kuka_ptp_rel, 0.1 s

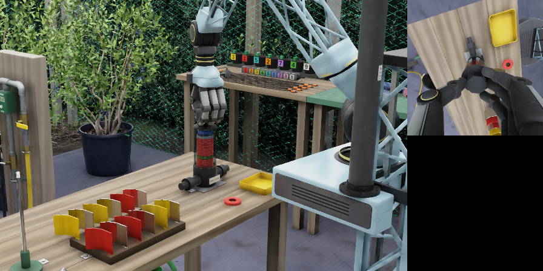R joints -40 32 -50 109 30 53 165, 667 17 237, 0 0 -100, -99 17 0, 40, tips 0 -30 176, 30 22 177, 0 34 178, -30 22 177. Torso joints 512. Camera -770 1302 745, 72 -64 -28, -66 -75 0

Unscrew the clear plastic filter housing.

PTP_REL {A1 0.07, A2 0.06, A3 0.02, A4 -0.10, A5 0.03, A6 0.05, A7 -0.02}
GRIP(24.3)
SET_index({index_x 0.0, index_y -0.9, index_z 0.1})
SET_middle({middle_x 0.0, middle_y -2.1, middle_z -0.2})
SET_ring({ring_x 0.0, ring_y -1.3, ring_z 0.1})
